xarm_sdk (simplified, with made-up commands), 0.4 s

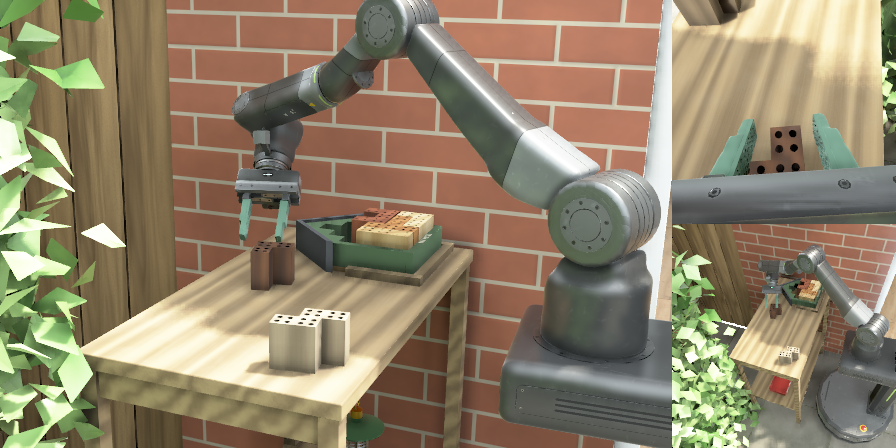R 631 -131 101, -16 72 -68, 98 21 0, 52. Base. Camera 30 1202 525, 32 -91 -27, -94 -33 1
arm.set_servo_cartesian([631.3, -131.1, 100.6, -179.8, -47.1, 102.1])
arm.set_gripper_position(402)
base.move(0.0, 0.0, 0.0)

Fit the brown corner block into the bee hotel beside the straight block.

arm.set_servo_cartesian([628.7, -121.1, 63.1, -179.8, -47.0, 102.2])
base.move(-0.2, 0.0, 0.0)
